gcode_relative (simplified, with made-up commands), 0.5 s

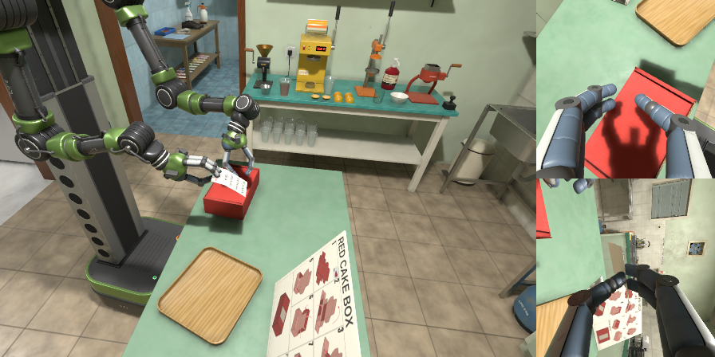R 557 -177 1030, 96 22 -18, 17 6 98, 0, tips 0 -6 144, 12 5 146, -12 5 145. L 587 -27 936, 36 -45 -82, -87 -48 -11, 25, tips 0 22 145, 12 -21 147, -12 -21 147. Base. Camera 852 -791 1534, -17 77 -61, 97 24 4

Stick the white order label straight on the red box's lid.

T1 G91 G1 X-0.2 Y0.7 Z0.1
T2 G91 G1 X0.1 Y0.8 Z0.0 A-0.1 B0.0 C0.0 S25.7
M100 (base) 13.0 135.1 -6.3
